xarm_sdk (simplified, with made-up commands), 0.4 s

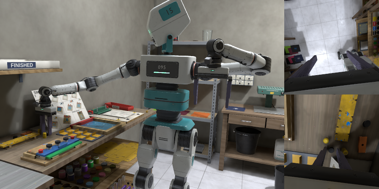R 441 -638 799, 0 0 -100, 2 -100 0, 42. L 380 330 1079, 0 0 -100, 0 -100 0, 128. Base. Camera 1468 487 1275, -90 -42 -15, -42 91 3
right.set_servo_cartesian([441.3, -638.1, 799.0, -179.9, 0.1, 0.9])
right.set_gripper_position(279)
left.set_servo_cartesian([380.0, 330.4, 1079.0, -180.0, 0.0, 0.0])
left.set_gripper_position(850)
base.move(0.0, 0.0, 0.0)

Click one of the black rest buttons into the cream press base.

right.set_servo_cartesian([441.3, -638.1, 797.2, -180.2, -0.1, 1.0])
right.set_gripper_position(0)
